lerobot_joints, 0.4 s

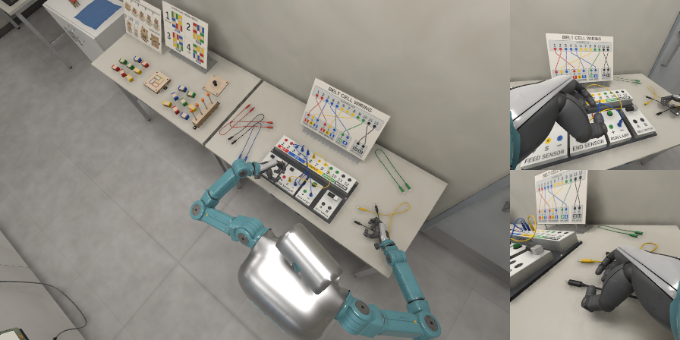R joints 50 56 -74 103 70 -15 49, 475 -124 843, -10 74 -67, 99 14 0, 16, tips 17 25 106, 17 69 107, 6 43 73. L joints -25 60 49 131 96 -63 38, 378 321 1061, 6 -70 -71, -100 -9 0, 9, tips 18 -30 106, 18 -64 108, 6 -44 74. Torso joints 299. Base. Camera -9 -46 2387, 23 34 -91, 63 -77 -13
{"right_j1.pos": 49.8, "right_j2.pos": 55.5, "right_j3.pos": -74.3, "right_j4.pos": 103.4, "right_j5.pos": 69.6, "right_j6.pos": -15.2, "right_j7.pos": 48.9, "right_grip.pos": 16, "right_thumb_x.pos": 16.8, "right_thumb_y.pos": 25.3, "right_thumb_z.pos": 105.9, "right_index_x.pos": 17.1, "right_index_y.pos": 68.8, "right_index_z.pos": 106.8, "right_middle_x.pos": 6.2, "right_middle_y.pos": 43.4, "right_middle_z.pos": 73.4, "left_j1.pos": -25.4, "left_j2.pos": 59.5, "left_j3.pos": 49.4, "left_j4.pos": 131.3, "left_j5.pos": 96.3, "left_j6.pos": -62.7, "left_j7.pos": 38.3, "left_grip.pos": 10, "left_thumb_x.pos": 17.6, "left_thumb_y.pos": -29.9, "left_thumb_z.pos": 106.5, "left_index_x.pos": 17.6, "left_index_y.pos": -64.4, "left_index_z.pos": 108.1, "left_middle_x.pos": 6.4, "left_middle_y.pos": -43.8, "left_middle_z.pos": 74.2, "t1.pos": 299.0, "forward.pos": 0.0, "left.pos": 0.0, "turn_left.pos": 0.0}

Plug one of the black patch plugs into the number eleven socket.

{"right_j1.pos": 49.9, "right_j2.pos": 55.5, "right_j3.pos": -74.3, "right_j4.pos": 103.3, "right_j5.pos": 69.5, "right_j6.pos": -15.3, "right_j7.pos": 48.9, "right_grip.pos": 11, "right_thumb_x.pos": 17.8, "right_thumb_y.pos": 28.3, "right_thumb_z.pos": 105.8, "right_index_x.pos": 17.1, "right_index_y.pos": 64.8, "right_index_z.pos": 107.8, "right_middle_x.pos": 6.2, "right_middle_y.pos": 43.4, "right_middle_z.pos": 74.8, "left_j1.pos": -25.4, "left_j2.pos": 59.5, "left_j3.pos": 49.4, "left_j4.pos": 131.3, "left_j5.pos": 96.3, "left_j6.pos": -62.6, "left_j7.pos": 38.3, "left_grip.pos": 10, "left_thumb_x.pos": 17.7, "left_thumb_y.pos": -30.1, "left_thumb_z.pos": 106.0, "left_index_x.pos": 17.5, "left_index_y.pos": -64.4, "left_index_z.pos": 108.1, "left_middle_x.pos": 6.4, "left_middle_y.pos": -43.9, "left_middle_z.pos": 74.3, "t1.pos": 299.0, "forward.pos": 0.0, "left.pos": 0.2, "turn_left.pos": 0.0}
